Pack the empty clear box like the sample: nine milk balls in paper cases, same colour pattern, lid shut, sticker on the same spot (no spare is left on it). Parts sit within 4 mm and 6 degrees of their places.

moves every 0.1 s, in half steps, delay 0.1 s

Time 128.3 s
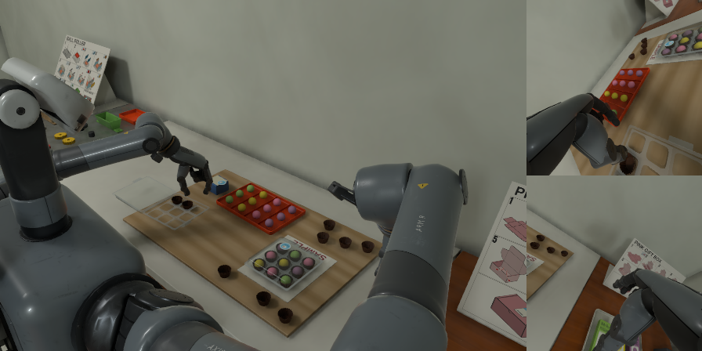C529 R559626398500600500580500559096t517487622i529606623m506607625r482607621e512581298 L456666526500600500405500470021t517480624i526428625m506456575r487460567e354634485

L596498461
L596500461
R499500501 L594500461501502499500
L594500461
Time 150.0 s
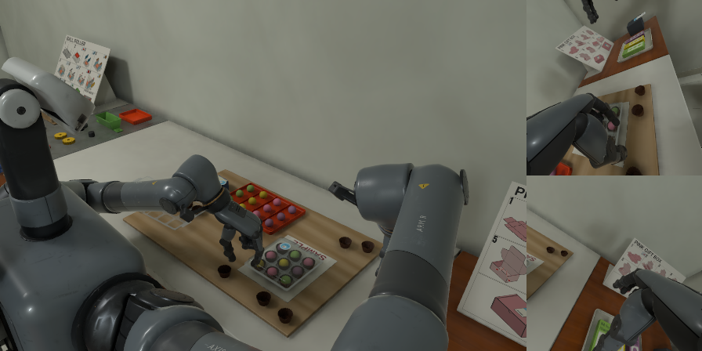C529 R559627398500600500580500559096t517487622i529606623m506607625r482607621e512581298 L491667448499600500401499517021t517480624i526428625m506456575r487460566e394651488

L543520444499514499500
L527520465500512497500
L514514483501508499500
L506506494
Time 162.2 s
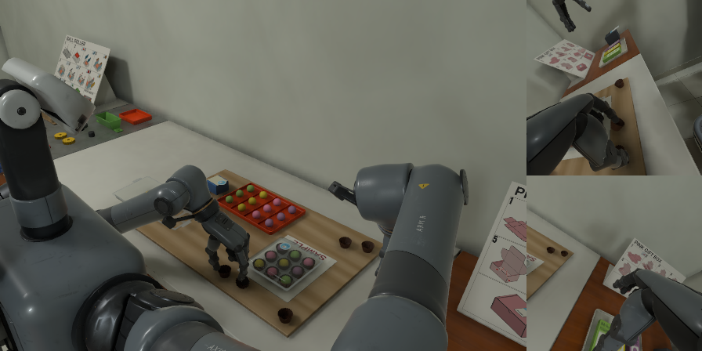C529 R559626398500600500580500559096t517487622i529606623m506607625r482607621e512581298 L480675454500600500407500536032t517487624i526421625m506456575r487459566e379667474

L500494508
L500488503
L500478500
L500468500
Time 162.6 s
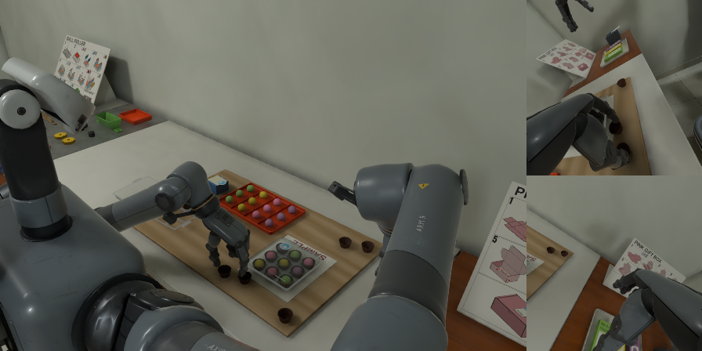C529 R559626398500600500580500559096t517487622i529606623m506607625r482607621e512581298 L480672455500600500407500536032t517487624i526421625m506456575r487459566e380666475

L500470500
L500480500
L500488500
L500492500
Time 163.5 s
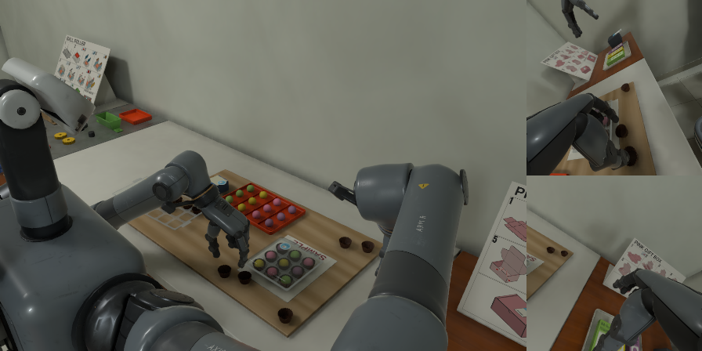C529 R559626398500600500580500559096t517487622i529606623m506607625r482607621e512581298 L480667455500600500407500537032t517487624i526421625m506456575r487459566e382664477

L494508508499524499500
L491512511499528499500
L490512513500530500500e499498501
L490514513500530500500
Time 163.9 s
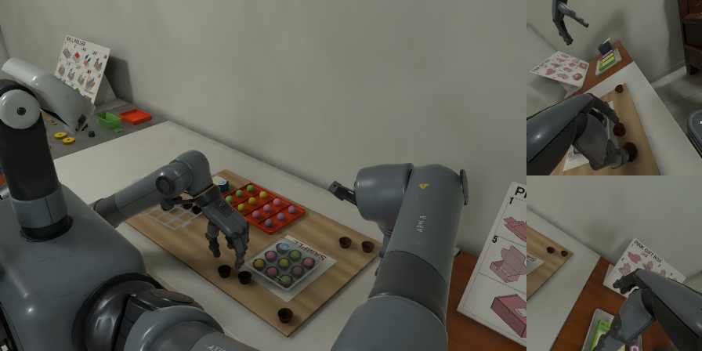C529 R559626398500600500580500559096t517487622i529606623m506607625r482607621e512581298 L478669458500600500417500556029t517485624i526422625m506456575r487459566e381664477

L491512511500528500500
L493508510499526501500
L497504506499518501500
L499502501500510500500
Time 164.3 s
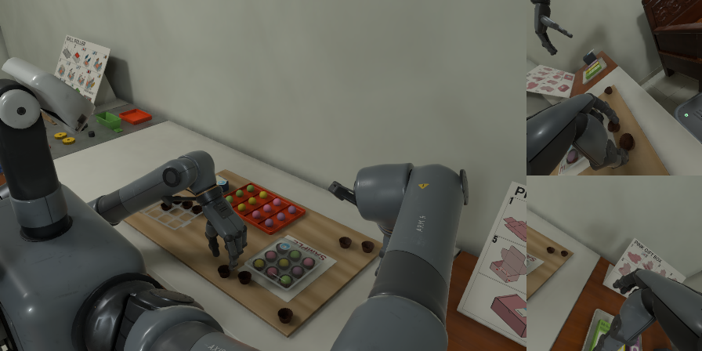C529 R559626398500600500580500559096t517487622i529606623m506607625r482607621e512581298 L477671459500600499428500570029t517485624i526422625m506456575r487459566e382662479

hold
hold
hold
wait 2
L499518501
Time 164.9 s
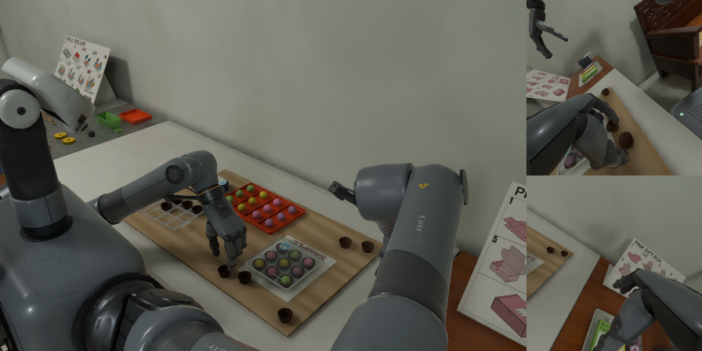C529 R559626398500600500580500559096t517487622i529606623m506607625r482607621e512581298 L477671460500600500430500572029t517485624i526422625m506456575r487459566e382662479

L497536503
L496536501
L497524500
L500510500
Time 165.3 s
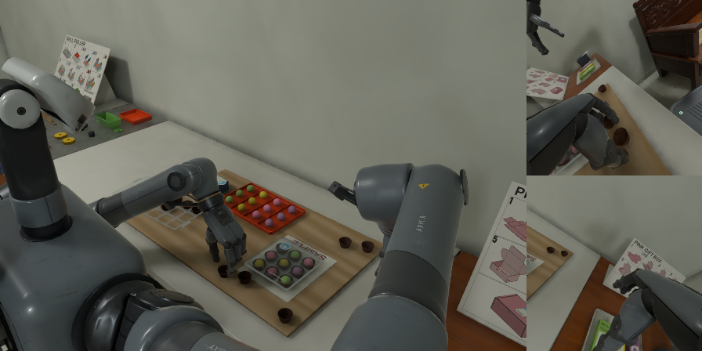C529 R559626398500600500580500559096t517487622i529606623m506607625r482607621e512581298 L476678460500600499430500572029t517485624i526422625m506456575r487459566e379664477

hold
hold
L500500500t500497500i500503500
Lt500495500i499505500
Li499505500
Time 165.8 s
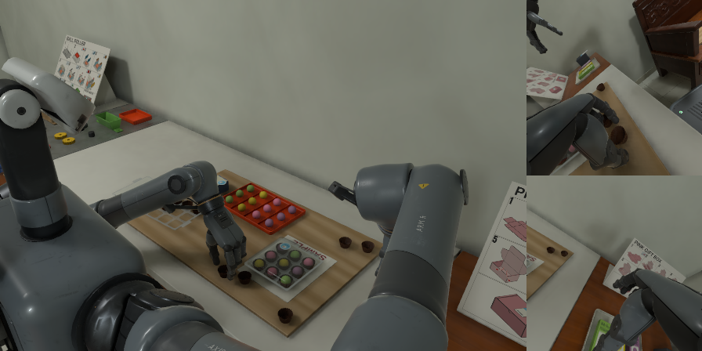C529 R559626398500600500580500559096t517487622i529606623m506607625r482607621e512581298 L476678460500600499430500572027t517484624i526424625m506456575r487459566e379664477

Lt500495500i499506500
Lt500496500i499506500
Lt500495500i499506500
Lt500495500i499506500
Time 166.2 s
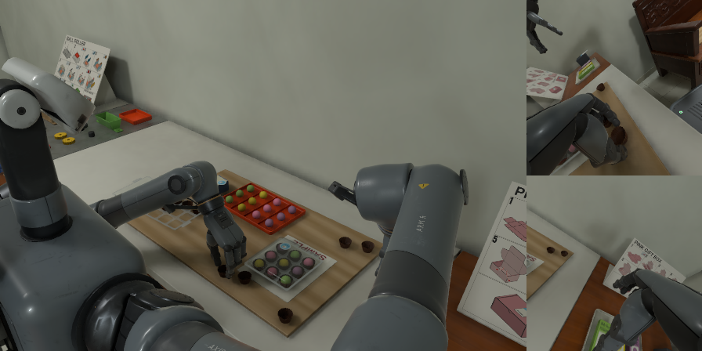C529 R559626398500600500580500559096t517487622i529606623m506607625r482607621e512581298 L476678460500600500430500572018t517478624i526431625m506456575r487459566e379664477

Lt500498499i500503499
L500498500t501498499i500503499m500500499r500500499
L499488501m500500498r500500498
L497474506t501497499m500500497r500500497
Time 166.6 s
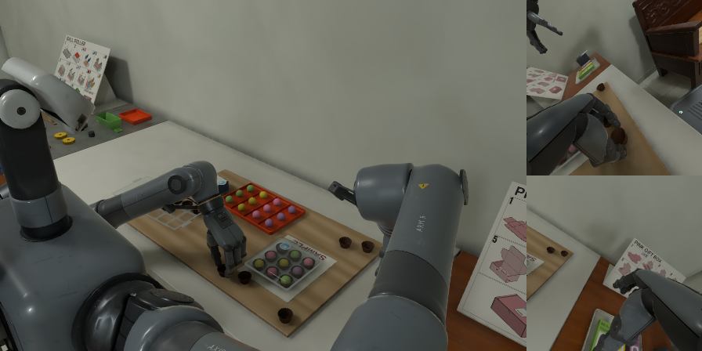C529 R559626398500600500580500559096t517487622i529606623m506607625r482607621e512581298 L476677460500600500430500572017t517478624i525433625m506456574r487459566e379664477

L493460513
L489452520500498500500
L476456535500492500500
L466466551500484500500
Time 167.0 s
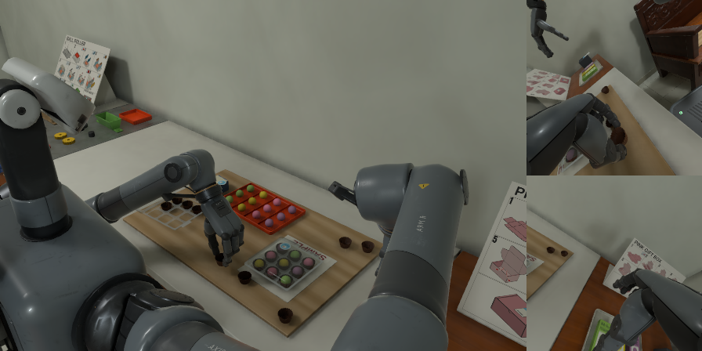C529 R559626398500600500580500559096t517487622i529606623m506607625r482607621e512581298 L474669463500600500429500571017t517478623i525433625m506456572r487459563e379661480

L461480561499474501500e460496491
L460492565500468500500e455500486
L459500566501466501500e451498484
L459500566501466501500e455498483
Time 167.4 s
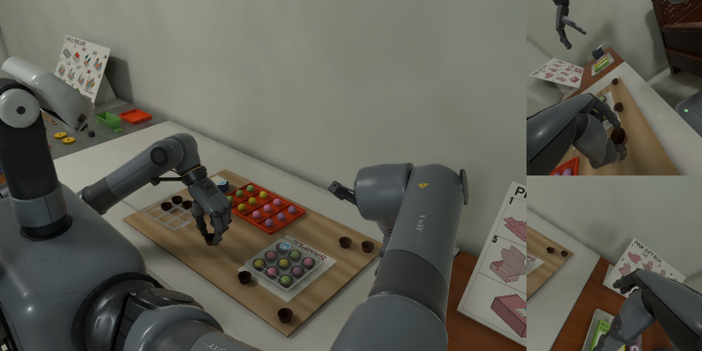C529 R559627398500600500580500559096t517487622i529606623m506607625r482607621e512581298 L466666477501600499416501555017t517478623i525433625m506456572r487459563e369660477

L457500565501468501500
L457502565501468501500
L459502566500466500500
L459500566500466500500
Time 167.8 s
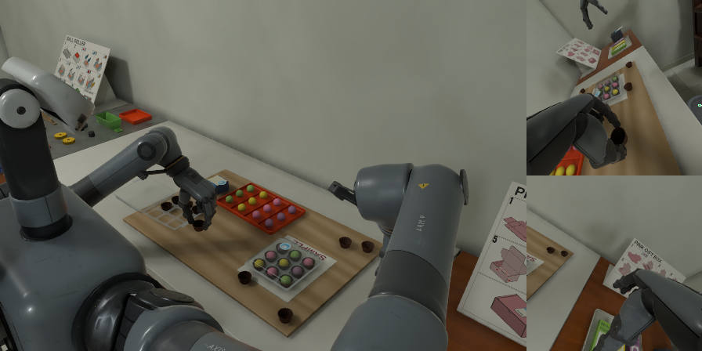C529 R559626398500600500580500559096t517487622i529606623m506607625r482607621e512581298 L456666491500600500405500532017t517478623i525433625m506456572r487459563e360659473

L457500565501466501500
L457500565501468501500
L459500566501468501500
L460502565501466501500
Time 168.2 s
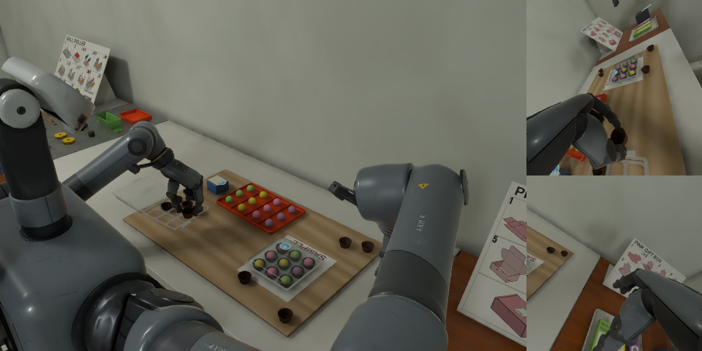C529 R559626398500600500580500559096t517487622i529606623m506607625r482607621e512581298 L447665506500600500400500507017t517478623i525433625m506456572r487459563e355659470

L459510563501466501500
L459514561501468501500
L469516548500470500500
L479516532500472500500
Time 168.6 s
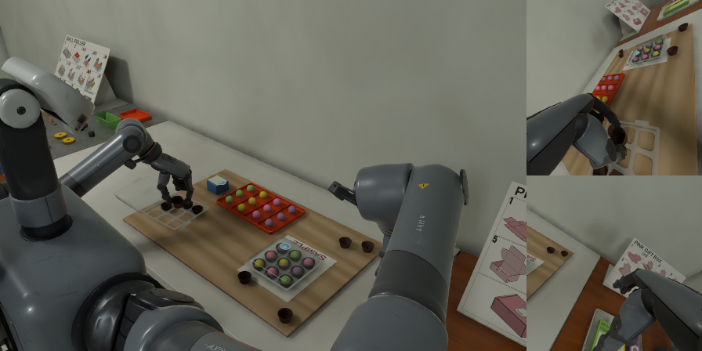C529 R559626398500600500580500559096t517487622i529606623m506607625r482607621e512581298 L439667520500600500402500482017t517478623i525433625m506456572r487459563e351659467

L489510520501482501500
L494504508501490501500
hold
hold
